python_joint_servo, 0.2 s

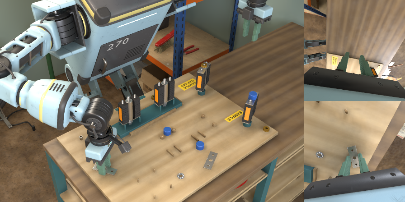R joints 131 63 -112 105 92 -78 8, 488 -363 867, 0 0 -100, 54 -84 0, 23. L joints 154 60 -106 114 112 -97 -36, 436 299 1058, 0 0 -100, 100 1 0, 32. Torso joints 382. Base. Camera 1187 -723 1762, -61 47 -64, 61 79 0
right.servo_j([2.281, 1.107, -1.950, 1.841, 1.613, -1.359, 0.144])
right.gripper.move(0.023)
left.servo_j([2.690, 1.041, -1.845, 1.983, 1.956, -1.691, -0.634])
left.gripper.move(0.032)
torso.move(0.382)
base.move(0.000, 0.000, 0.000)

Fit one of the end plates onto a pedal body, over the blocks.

right.servo_j([2.302, 1.109, -1.935, 1.863, 1.626, -1.389, 0.141])
right.gripper.move(0.000)
left.servo_j([2.691, 1.042, -1.845, 1.984, 1.956, -1.692, -0.634])
